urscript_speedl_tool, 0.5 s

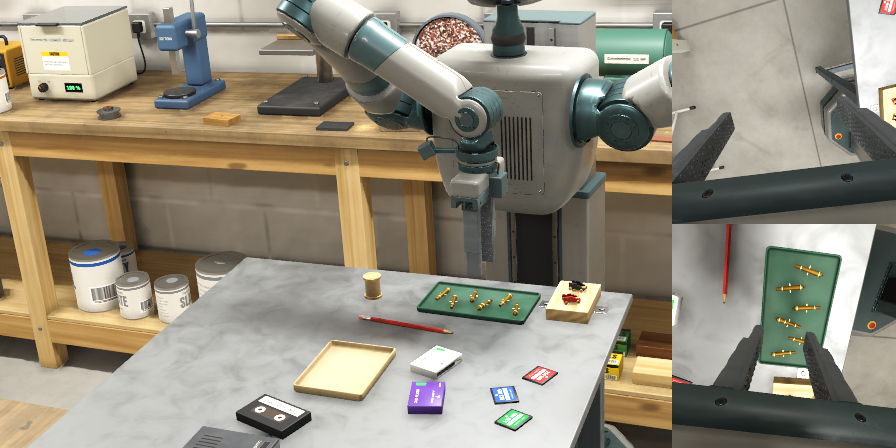R 175 776 1715, -1 100 0, 46 0 89, 50. L 511 629 1471, 0 100 0, -87 0 49, 128. Camera 868, -3 37 93, 100 9 0

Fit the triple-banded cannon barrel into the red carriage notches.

speedl(in_tool([-0.005, 0.012, 0.040, 0.00, -0.01, 0.24]), a=5) # right
rq_move(156) # right
speedl(in_tool([0.000, 0.000, 0.000, 0.00, 0.00, 0.00]), a=5) # left
rq_move(0) # left
